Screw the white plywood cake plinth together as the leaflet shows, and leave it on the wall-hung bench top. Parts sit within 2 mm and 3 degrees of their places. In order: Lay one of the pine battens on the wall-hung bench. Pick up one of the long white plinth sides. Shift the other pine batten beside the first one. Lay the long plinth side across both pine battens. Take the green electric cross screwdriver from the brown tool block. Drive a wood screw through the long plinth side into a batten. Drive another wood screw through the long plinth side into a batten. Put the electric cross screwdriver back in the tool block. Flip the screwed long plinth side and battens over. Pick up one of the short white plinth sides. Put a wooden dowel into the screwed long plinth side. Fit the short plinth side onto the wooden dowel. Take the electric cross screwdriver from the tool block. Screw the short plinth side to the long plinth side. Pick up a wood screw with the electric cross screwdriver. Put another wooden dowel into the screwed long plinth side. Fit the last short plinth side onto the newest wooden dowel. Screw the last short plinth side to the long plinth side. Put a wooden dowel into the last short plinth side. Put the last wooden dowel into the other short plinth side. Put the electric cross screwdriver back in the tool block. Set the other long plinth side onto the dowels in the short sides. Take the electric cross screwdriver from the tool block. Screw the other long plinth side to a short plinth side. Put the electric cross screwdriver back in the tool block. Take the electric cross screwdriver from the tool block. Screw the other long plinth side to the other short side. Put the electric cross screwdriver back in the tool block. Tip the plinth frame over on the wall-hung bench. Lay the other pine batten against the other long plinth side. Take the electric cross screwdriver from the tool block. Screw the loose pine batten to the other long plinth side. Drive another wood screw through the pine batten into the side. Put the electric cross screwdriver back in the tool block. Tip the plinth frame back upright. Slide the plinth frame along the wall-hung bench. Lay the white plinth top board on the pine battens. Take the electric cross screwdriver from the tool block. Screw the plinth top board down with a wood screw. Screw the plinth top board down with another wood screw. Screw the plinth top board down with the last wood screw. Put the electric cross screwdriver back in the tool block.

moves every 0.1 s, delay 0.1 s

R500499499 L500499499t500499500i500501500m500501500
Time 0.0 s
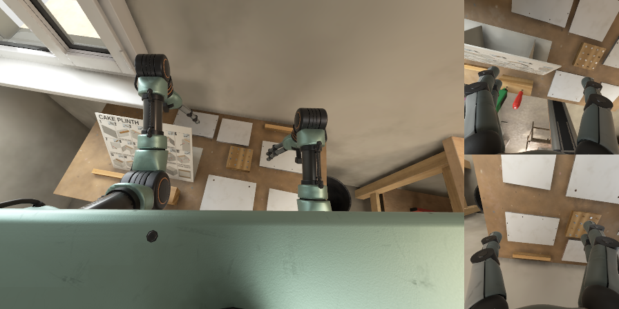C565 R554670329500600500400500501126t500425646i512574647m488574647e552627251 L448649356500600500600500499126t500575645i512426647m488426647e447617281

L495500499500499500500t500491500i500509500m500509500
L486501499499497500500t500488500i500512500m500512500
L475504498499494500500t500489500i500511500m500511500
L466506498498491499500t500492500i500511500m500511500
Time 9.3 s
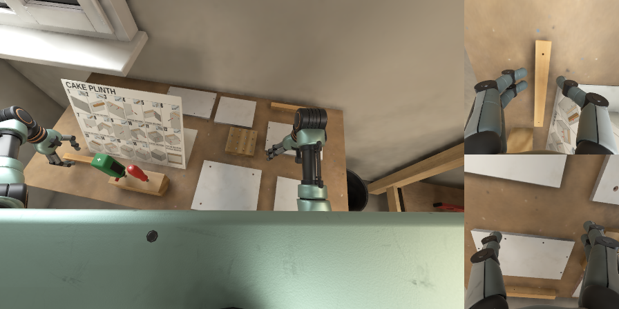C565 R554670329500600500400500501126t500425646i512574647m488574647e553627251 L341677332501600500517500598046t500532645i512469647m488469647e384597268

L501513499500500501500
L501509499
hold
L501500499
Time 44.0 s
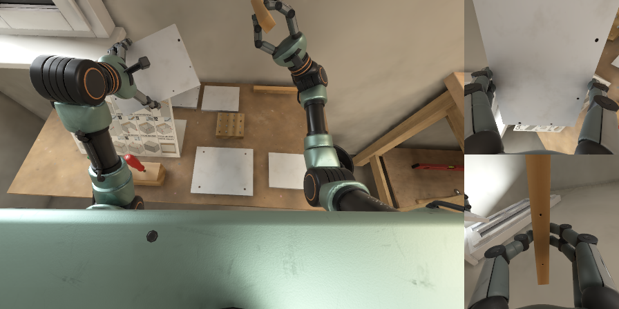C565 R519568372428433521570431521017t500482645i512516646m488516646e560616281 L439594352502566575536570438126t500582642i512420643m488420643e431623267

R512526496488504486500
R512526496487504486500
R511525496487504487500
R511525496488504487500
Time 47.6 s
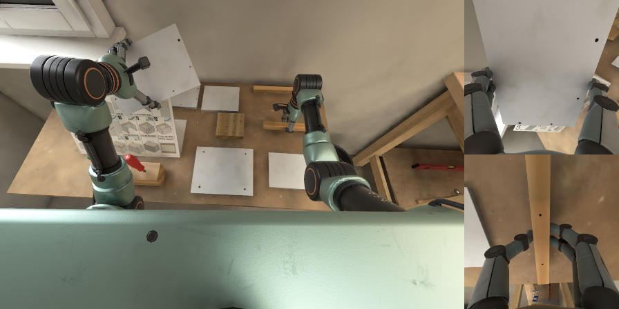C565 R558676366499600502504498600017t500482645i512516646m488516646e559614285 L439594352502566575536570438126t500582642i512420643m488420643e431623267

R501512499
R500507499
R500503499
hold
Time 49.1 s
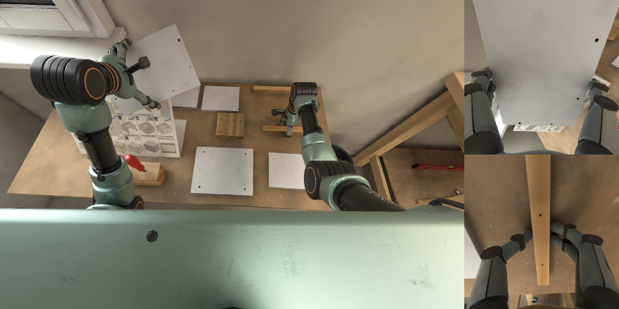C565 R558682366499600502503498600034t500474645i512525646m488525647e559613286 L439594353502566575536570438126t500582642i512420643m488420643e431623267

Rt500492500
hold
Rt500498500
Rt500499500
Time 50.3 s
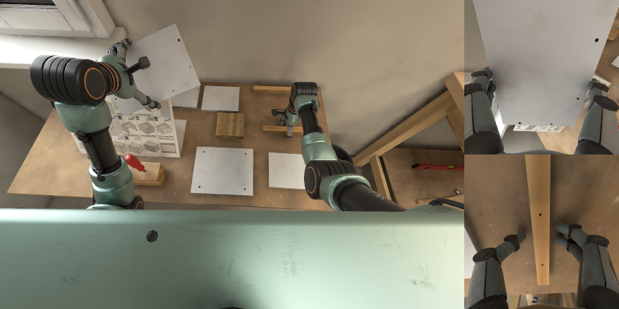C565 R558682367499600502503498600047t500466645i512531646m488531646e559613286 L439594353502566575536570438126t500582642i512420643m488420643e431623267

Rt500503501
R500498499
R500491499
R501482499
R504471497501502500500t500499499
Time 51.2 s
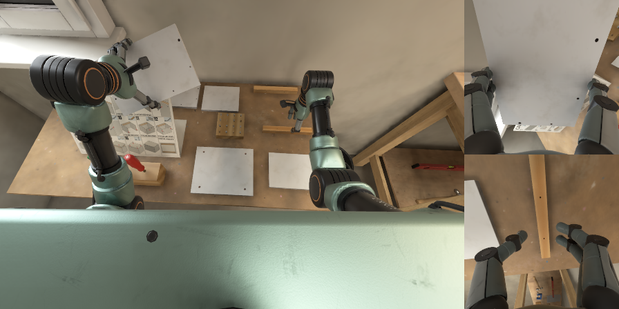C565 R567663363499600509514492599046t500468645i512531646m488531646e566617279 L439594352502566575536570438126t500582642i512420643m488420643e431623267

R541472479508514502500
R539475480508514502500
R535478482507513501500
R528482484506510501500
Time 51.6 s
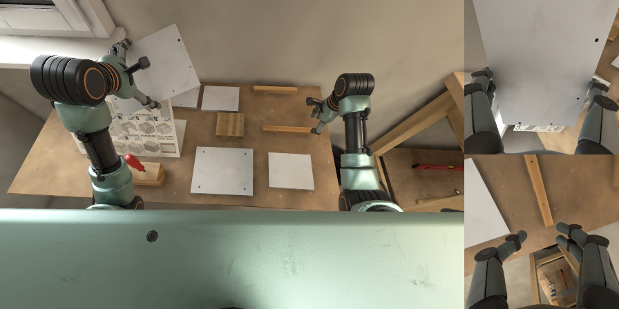C565 R583653355499598521533480592046t500468645i512531646m488531646e583619267 L439594353502566575536570438126t500582642i512420643m488420643e430623267

R523484487505508501500
R516488491503506501500
R510492494502504501500
R505496497
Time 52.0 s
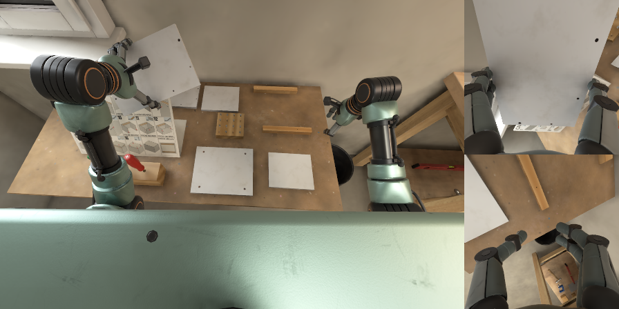C565 R590648352500597526542476588046t500468645i512531646m488531646e593617261 L439594353502566575536570438126t500582642i512420643m488420643e430623267

hold
hold
hold
B501499504
B504497515
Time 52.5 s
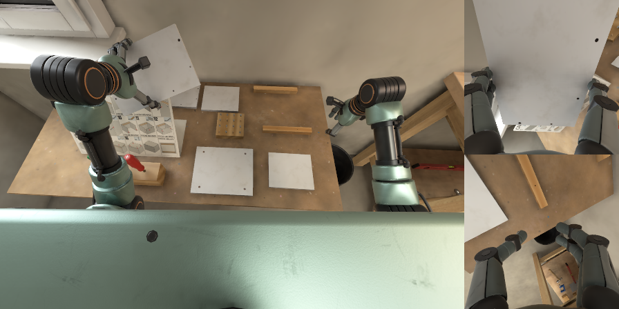C565 R591647351500596527543476587046t500468645i512531646m488531646e596616261 L439594353502566575536570438126t500582642i512420643m488420643e431623267

B509493531
B514490547
B517487559
B519486566
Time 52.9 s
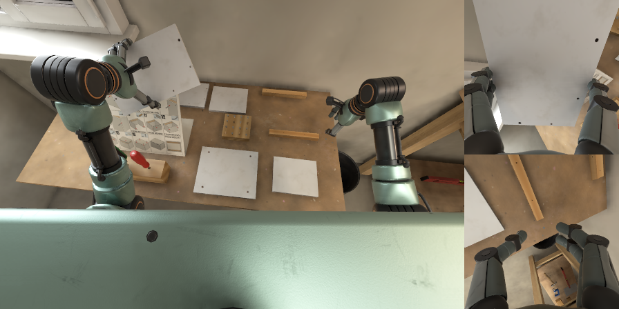C565 R591647352500596527543476587046t500468645i512531646m488531646e595616264 L439594353502566575536570438126t500582642i512420643m488420643e431623267

B521485571
R500498497 B521485570
B519486565
B516489555
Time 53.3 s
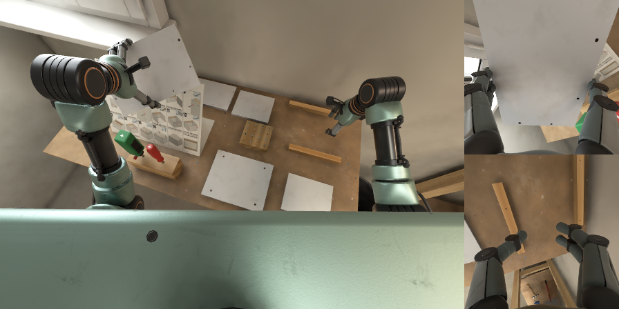C565 R591647351500596527543476587046t500468645i512531646m488531646e595616260 L439594353502566575536570438126t500582642i512420643m488420643e430623267

B512491543
B507494528
hold
hold
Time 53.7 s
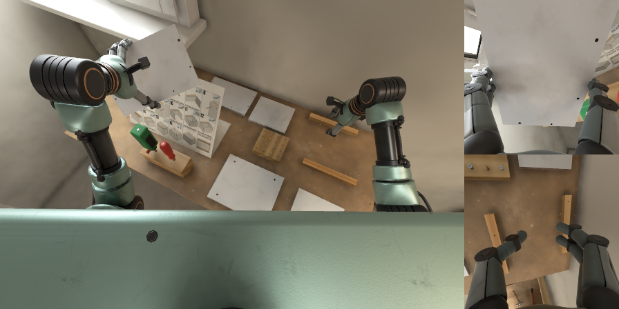C565 R591648351500596526543476587046t500468645i512531646m488531646e596616259 L439594352502566575536570438126t500582642i512420643m488420643e430623266

hold
hold
hold
hold
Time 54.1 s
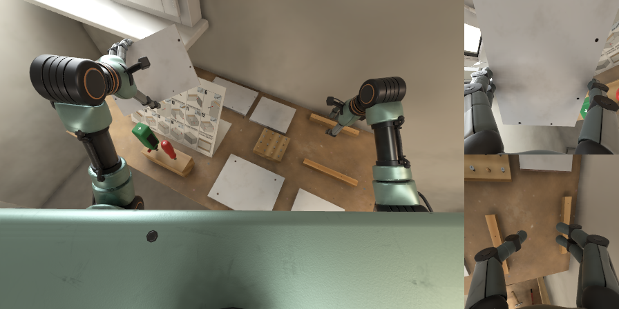C565 R591647351500596527543476587046t500468645i512531646m488531646e596616260 L439594353502566576536570438126t500582642i512420643m488420643e431623267

hold
hold
R500499499t500499500i500501500m500501500
R505504503498500500500t500491500i500510500m500510500 Lt500457509
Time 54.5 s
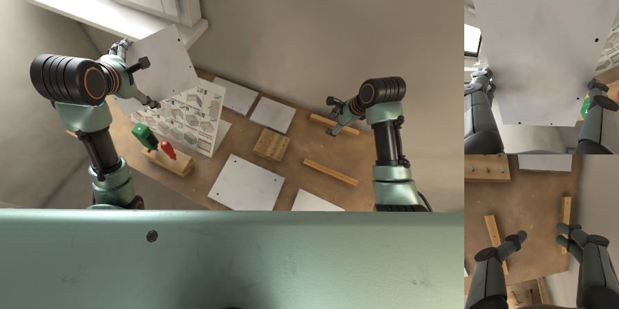C565 R591647351500596527543476587046t500468645i512531646m488531646e596616260 L439594353502566575536570438126t500582642i512420643m488420643e431623267

R511511507496500500500t500482500i500518500m500518500
R517518512493501500500t500479500i500521500m500521500
R522522516491501500500
R525525518490501500500
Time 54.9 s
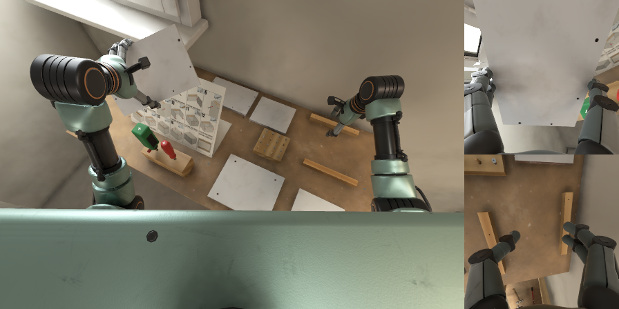C565 R596653355500598519543483589082t500450646i512549647m488549647e594614268 L439594353502566575536570438126t500582642i512420643m488420643e431623267

R526526519490501500500
R522522516491501500500
R518517512493501499500i500501500
R512512508496501499500
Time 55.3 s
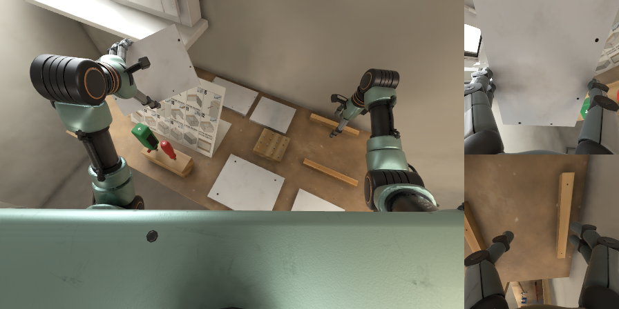C565 R605663362499600505544496589091t500445645i512553647m488553647e591609280 L439594353502566575536570438126t500582642i512420643m488420643e431623267

R508507504497500499500
R504502501
hold
hold
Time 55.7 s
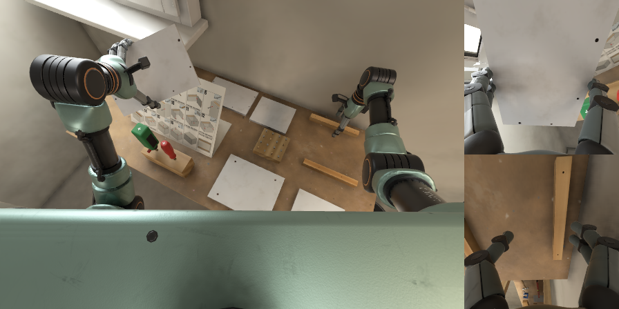C565 R609667364500600500545500589091t500445645i512554647m488553647e590605287 L439594352502566575536570438126t500582642i512420643m488420643e431623267

hold
hold
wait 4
R499502499
R500506501
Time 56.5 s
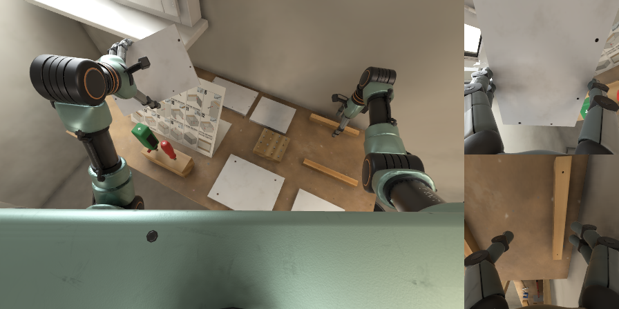C565 R609668364500600500545500589091t500445645i512554647m488553647e590605287 L439594352502566575536570438126t500582642i512420643m488420643e431623267

R501511502500501500500
R502515503
R501518502
R501518501
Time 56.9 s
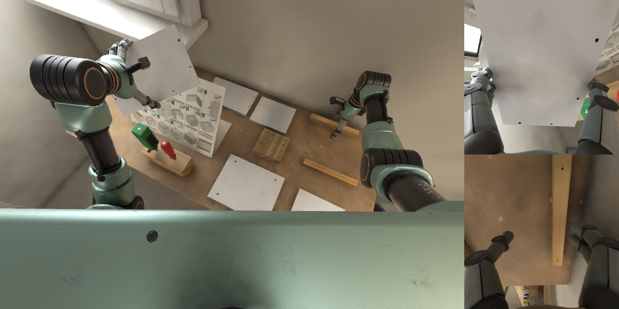C565 R610673366500600500546500589091t500445645i512554647m488553647e589603289 L439594352502566575536570438126t500582642i512420643m488420643e430623267

R500515500
R500511499
R499508498
R500505499
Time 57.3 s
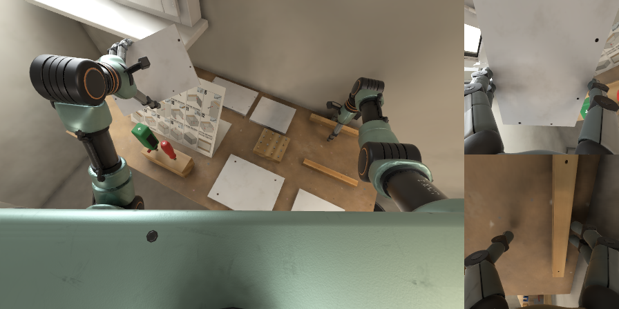C565 R610680366500600500546500589091t500445645i512554647m488553647e587601292 L439594352502566575536570438126t500582642i512420643m488420643e431623267

hold
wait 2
R499499498
hold
hold
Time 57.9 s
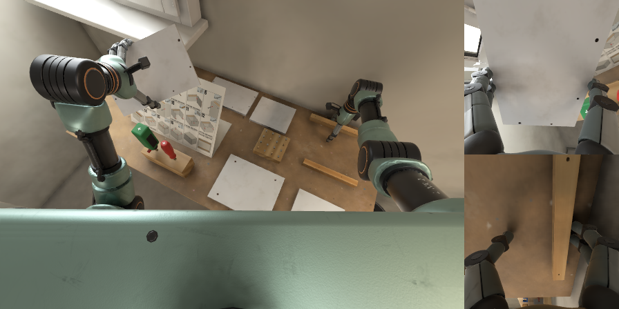C565 R610681366500600500546500589091t500445645i512554647m488553647e587601293 L439594352502566575536570438126t500582642i512420643m488420643e431623267

Rt500506500i500495500m500495500
hold
Rt500505500i500495500m500495500
Ri500495500m500495500
Rt500501500i500495500m500495500
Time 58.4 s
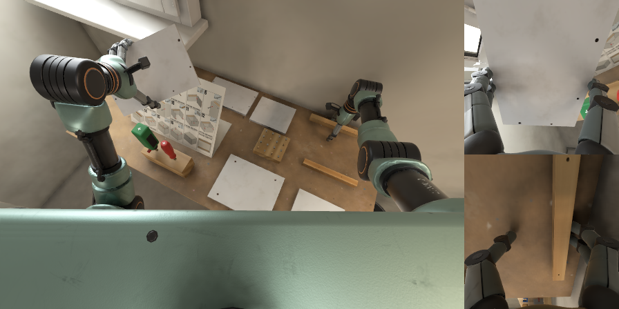C565 R610681366500600500546500589082t500450645i512549647m488549646e587601293 L439594352502566575536570438126t500582642i512420643m488420643e431623267

Rt500501500i500495500m500495500
Rt500503500i500495500m500495500
Rt500504500i500495500m500495500
Ri500495500m500495500
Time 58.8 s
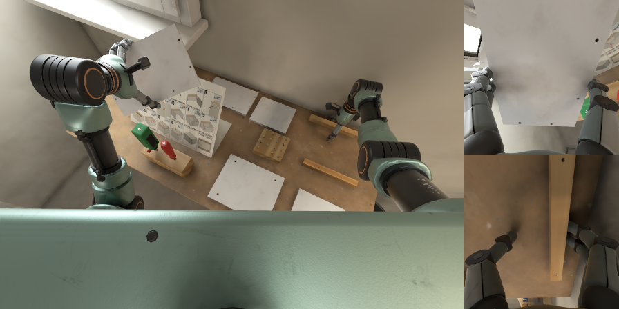C565 R610681366500600500546500589076t500452645i512544647m488544646e587601293 L439594352502566575536570438126t500582642i512420643m488420643e430623267

Rt500503500i500495500m500495500
Rt500503500i500495500m500495500
Rt500505500i500495500m500495500
Rt500505500i500495500m500495500
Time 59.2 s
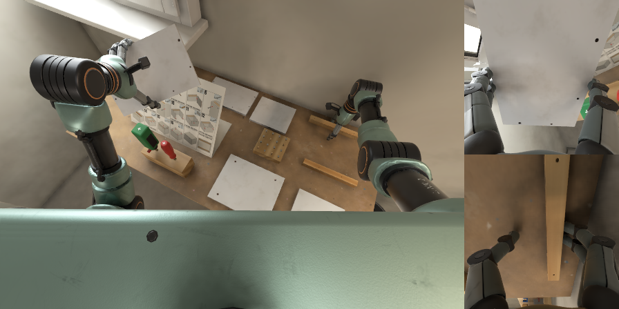C565 R610681366500600500546500589067t500455645i512539647m488539647e587601293 L439594352502566575536570438126t500582642i512420643m488420643e430623267

Rt500505500i500495500m500495500
Rt500505500i500495500m500495500
Rt500505500i500495500m500495500
Rt500505500i500495500m500495500
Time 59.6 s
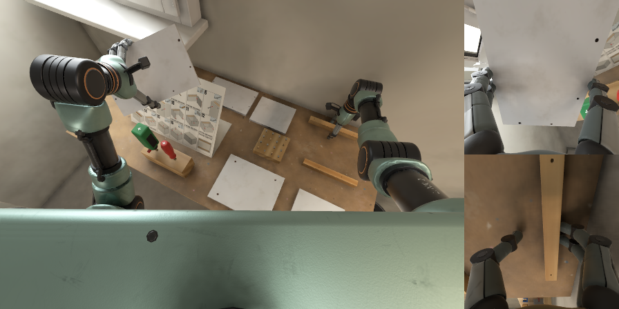C565 R610681366500600500546500589054t500462645i512533647m488533647e587601293 L439594352502566575536570438126t500582642i512420643m488420643e430623267

Rt500505500i500495500m500495500
Rt500505500i500495500m500495500
Rt500505500i500495500m500495500
Rt500505500i500495500m500495500
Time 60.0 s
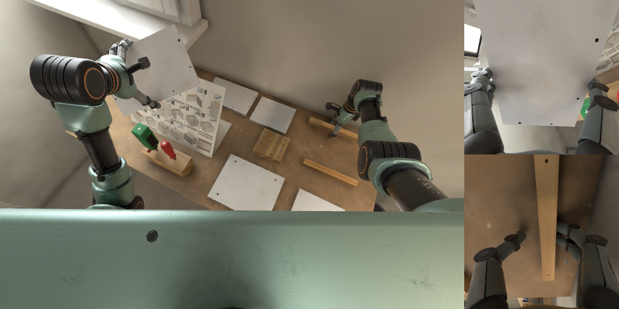C565 R610681366500600500546500589045t500467645i512529647m488529647e587601293 L439594352502566575536570438126t500582642i512420643m488420643e430623267

Rt500505500i500495500m500495500
Rt500505500i500495500m500495500
Rt500505500i500495500m500495500
Rt500505500i500494500m500495500
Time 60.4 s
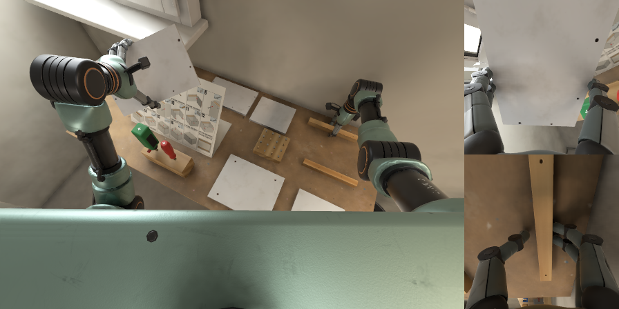C565 R610681366500600500546500589032t500474645i512523647m488523647e587601293 L439594352502566575536570438126t500582642i512420643m488420643e430623267

Rt500505500i500494500m500495500
Rt500505500i500494500m500495500
Rt500505500i500494500m500495500
Rt500499500i500499500m500494500
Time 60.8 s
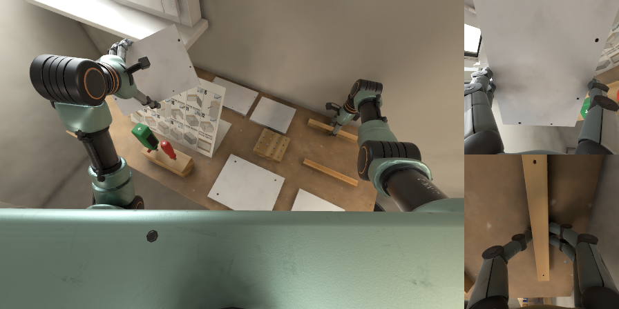C565 R610681366500600500546500589021t500479646i512517647m488517647e587601293 L439594352502566575536570438126t500582642i512420643m488420643e431623267

Rt500513495i500489496m500490496
Rt500527487i500479490m500480491
Rt500537478i500472485m500473485
Rt500535479m500474486
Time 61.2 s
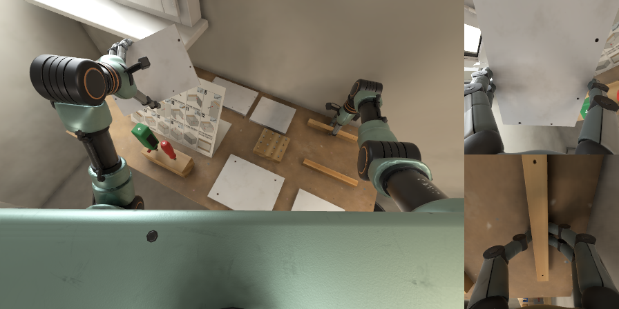C565 R610681366500600500546500589018t500480645i512515646m488515646e587601293 L439594352502566575536570438126t500582642i512420643m488420643e430623267

Rt500535480i500472486m500473486
hold
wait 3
R498491495
R496484491
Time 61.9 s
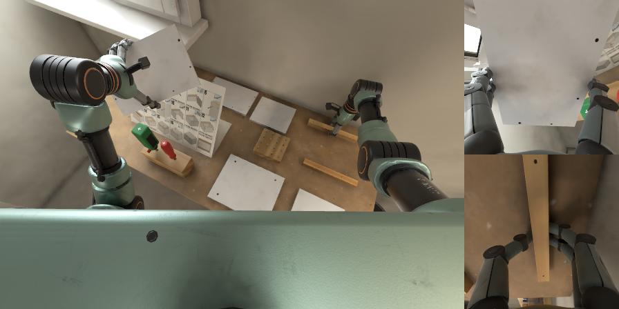C565 R610681366500600500546500589017t500481644i512515646m488515646e587601293 L439594352502566575536570438126t500582642i512420643m488420643e430623267

R495480488
R494479487
R495482489
R496488492
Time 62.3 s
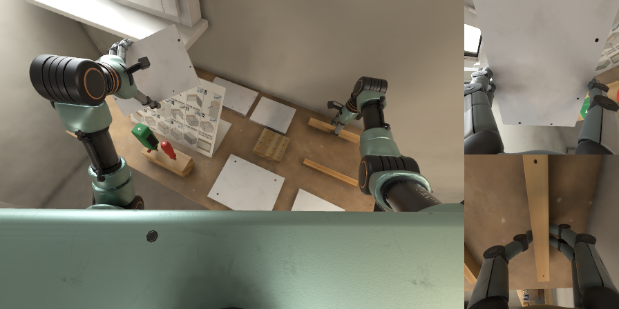C565 R608674362500600500546500589017t500481644i512515646m488515646e589607285 L439594352502566575536570438126t500582642i512420643m488420643e430623267

R498493496
R499497498
hold
hold
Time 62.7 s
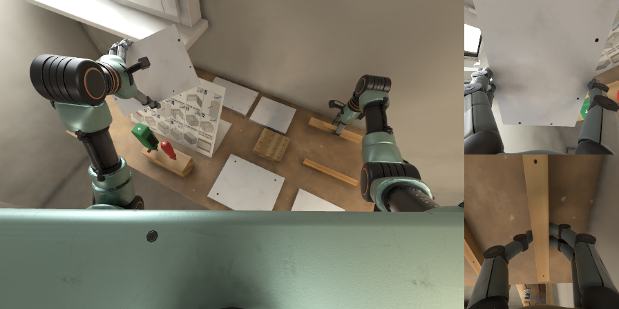C565 R607671360500600500546500589017t500481644i512515646m488515646e590608282 L439594353502566575536570438126t500582642i512420643m488420643e430623267

hold
R500498491
R500497483
R501497472
R501497465
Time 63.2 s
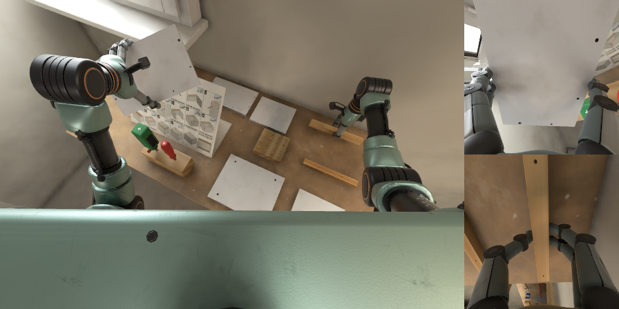C565 R608671357500600500546500589017t500481644i512515646m488515646e591610279 L439594352502566575536570438126t500582642i512420643m488420643e431623266

R500500463
R500504467
R500512479500500500500
R500519490
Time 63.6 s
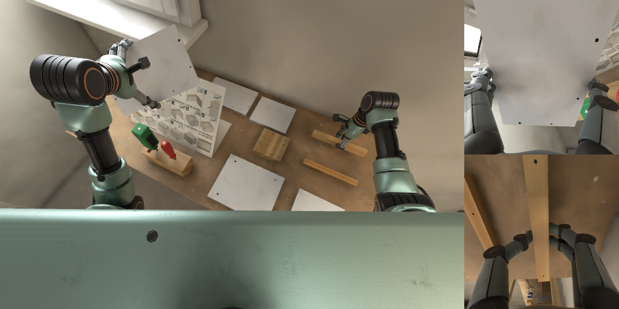C565 R608672343500600500546500589017t500481644i512515646m488515646e597614264 L439594353502566575536570438126t500582642i512420643m488420643e430623267

R499520497
R499516499
R500510500 Li500534509m500534509
R500506499
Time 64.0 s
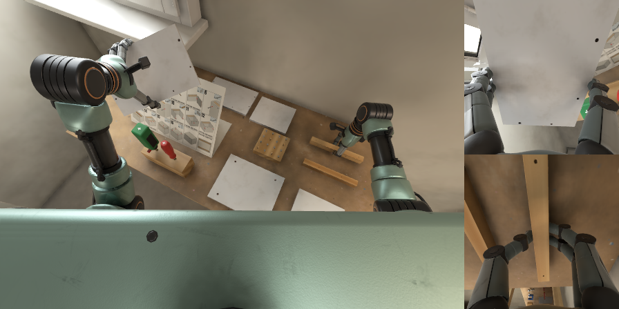C565 R608680341500600500545500589017t500481644i512515646m488515646e596616262 L439594353502566575536570438126t500582642i512420643m488420643e431623267

hold
hold
hold
Rt500526488i500477490m500478490
Rt500509497i500492497m500492497
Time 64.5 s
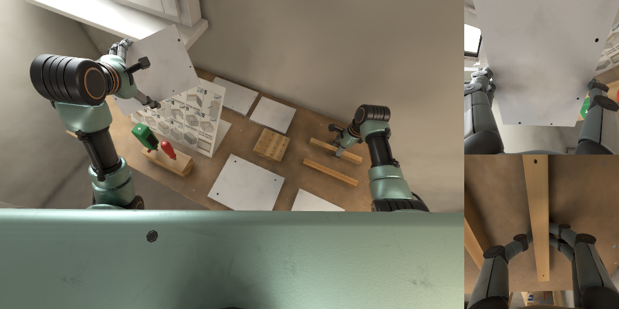C565 R608682341500600500545500589017t500481644i512515646m488515646e595616263 L439594353502566575536570438126t500582642i512420643m488420643e431623267

Rt500499500i500501500m500501500
Rt500498500i500502500m500502500
Rt500497500i500503500m500503500
Rt500497500i500504500m500504500
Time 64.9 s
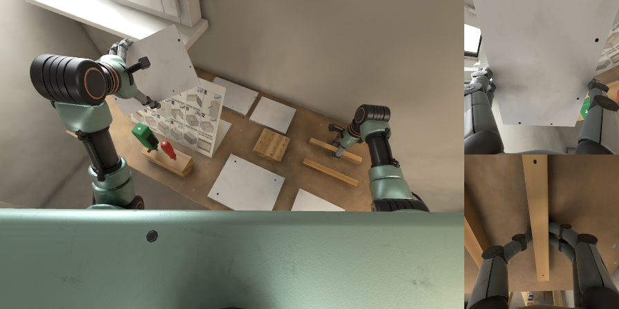C565 R608681341500600500545500589022t500478645i512518647m488518647e595616263 L439594353502566575536570438126t500582642i512420643m488420643e431623267

Rt500487500i500514500m500514500
Rt500489500i500512500m500512500
Rt500494501
hold
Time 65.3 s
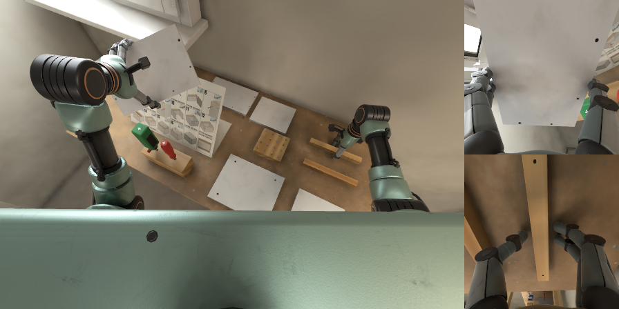C565 R608681341500600500545500589044t500468645i512529647m488529647e595616263 L439594353502566575536570438126t500582642i512420643m488420643e431623267

hold
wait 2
R499494499
R499488499t500499500
R500480498
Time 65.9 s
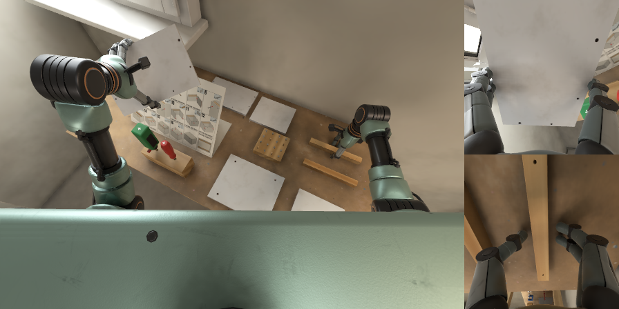C565 R608681341500600500545500589045t500469646i512531647m488531647e595616262 L439594353502566575536570438126t500582642i512420643m488420643e430623267

R500476498
R500476499
R500480499
R500485499
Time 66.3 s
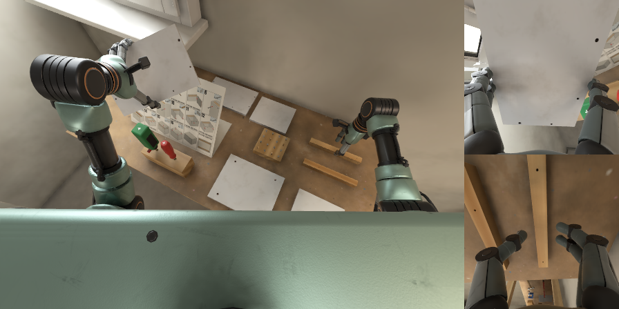C565 R608672341501600500545499589046t500468646i512531647m488531647e598614262 L439594353502566575536570438126t500582642i512420643m488420643e430623267

R500490499
R500495499
hold
hold
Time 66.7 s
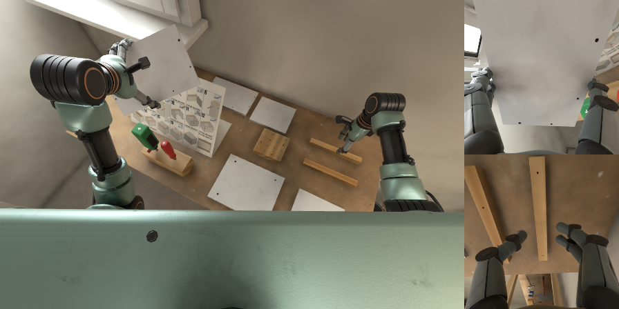C565 R608668341501600500545500589046t500468646i512531647m488531647e600614261 L439594353502566575536570438126t500582642i512420643m488420643e431623267

hold
Rt500496500i500504500m500504500
Rt500478502i500522502m500522502
Rt500451494i500547496m500546496
Rt500440483i500562485m500562485
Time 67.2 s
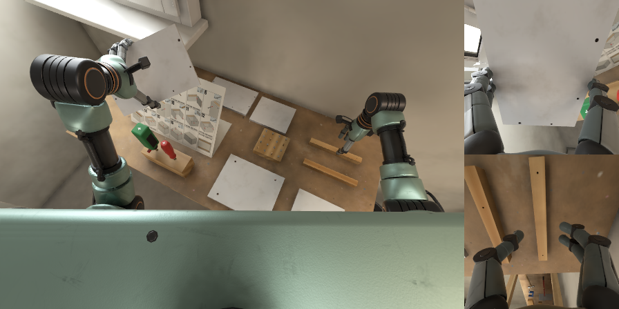C565 R608668341500600500545500589069t500456648i512542649m488542649e600613262 L439594353502566575536570438126t500582642i512420643m488420643e431623267

Rt500451478i500548482m500549482
Ri500530483m500531483
Rt500490492
Rt500493494
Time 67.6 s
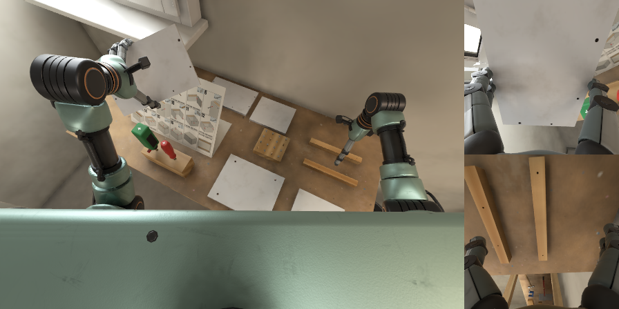C565 R608668341500600500545500589126t500404631i512600631m488600630e600613262 L439594353502566575536570438126t500582642i512420643m488420643e430623267

Rt500494494
hold
R496495499500499501500t500507506i500491505m500491505 L501498498500501498500
R491489499501498504500t500512510i500487508m500487508 L505497497500502496500
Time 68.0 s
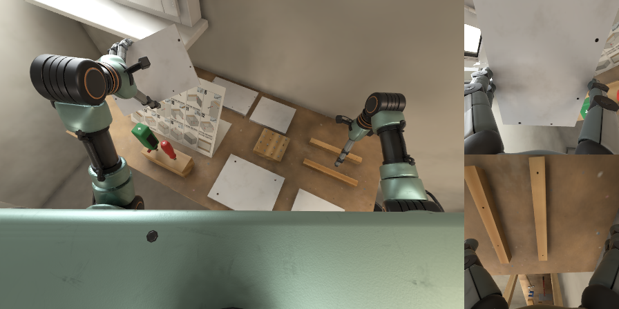C565 R607667341500600500545500589126t500399627i512600630m488601630e599613262 L440594353503566575536569438126t500582642i512420643m488420643e429623267

R485481499501497508500m500488507 L509496496499503493500
R478474498501496511500t500507505m500495503 L513495495499505490500
R473468499502495513500t500502502 L517495494499507487500
R468462499502494516500t500507504i500493504m500493504 L520495493498509485500
